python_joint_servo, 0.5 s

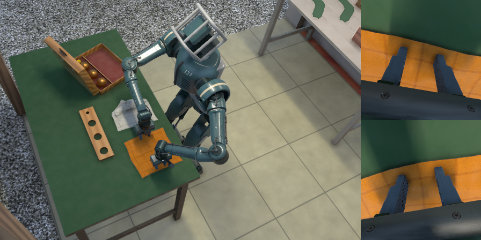R joints 81 -4 -106 80 -97 74 -5, 387 100 14, 0 0 -100, -100 -3 0, 40. L joints 78 68 -102 113 76 -70 -41, 383 311 14, 0 -1 -100, 100 2 0, 40. Torso joints 386. Base. Camera 789 1070 1748, -31 -47 -83, -89 45 8
right.servo_j([1.412, -0.076, -1.846, 1.403, -1.685, 1.284, -0.082])
right.gripper.move(0.040)
left.servo_j([1.356, 1.182, -1.788, 1.967, 1.331, -1.217, -0.714])
left.gripper.move(0.040)
torso.move(0.386)
base.move(0.000, 0.000, 0.000)

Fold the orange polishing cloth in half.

right.servo_j([1.406, -0.066, -1.852, 1.409, -1.692, 1.273, -0.085])
right.gripper.move(0.019)
left.servo_j([1.349, 1.183, -1.791, 1.958, 1.325, -1.206, -0.721])
left.gripper.move(0.021)
